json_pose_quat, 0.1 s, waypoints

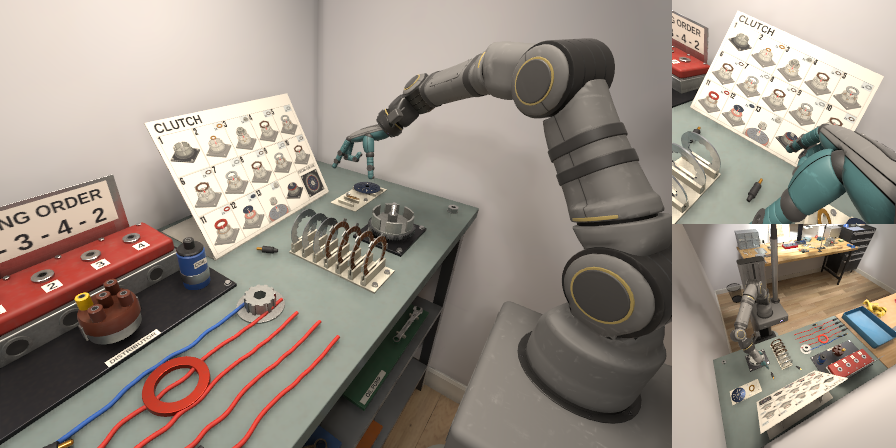R 560 -179 154, 0 39 -92, 100 0 0, 61, tips 13 -11 103, 13 89 104, 5 37 63. Base. Camera 166 461 452, 48 -71 -51, -82 -58 3
{"arm": {"position": [0.560, -0.179, 0.154], "rotation": [0.139, -0.693, -0.693, -0.139], "gripper": 0.061, "thumb": [0.013, -0.011, 0.103], "index": [0.013, 0.089, 0.104], "middle": [0.005, 0.037, 0.063]}, "base": [0.000, 0.000, 0.000]}

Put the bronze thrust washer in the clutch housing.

{"arm": {"position": [0.560, -0.178, 0.154], "rotation": [0.135, -0.697, -0.690, -0.141], "thumb": [0.013, -0.010, 0.103], "index": [0.014, 0.089, 0.104], "middle": [0.005, 0.037, 0.062]}, "base": [0.039, -0.061, 0.007]}
